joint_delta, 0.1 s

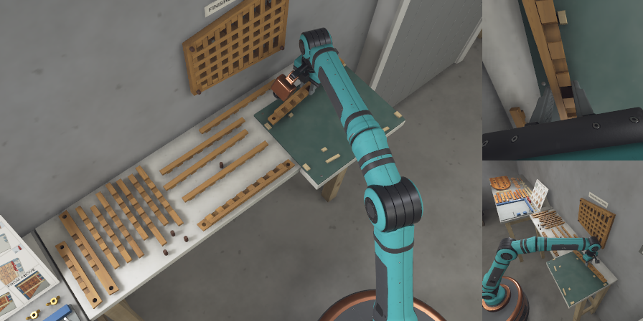R joints 29 27 69 0 84 -118, 822 -414 48, 0 0 -100, -100 0 0, 29. Camera 268 433 1419, 33 -32 -89, -70 -71 -1

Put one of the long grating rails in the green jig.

R499499515500486500471
